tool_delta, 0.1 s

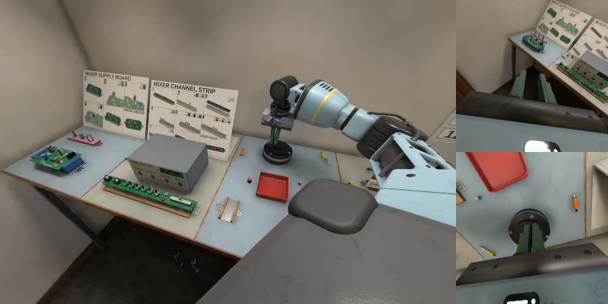R 183 417 569, 1 100 1, -91 0 42, 4. L -565 271 43, -29 41 86, 95 0 31, 25. Base. Head -40 40. Camera 534, 0 64 77, 100 0 0

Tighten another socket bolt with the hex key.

R501501501501499455496 L500500500 E501500
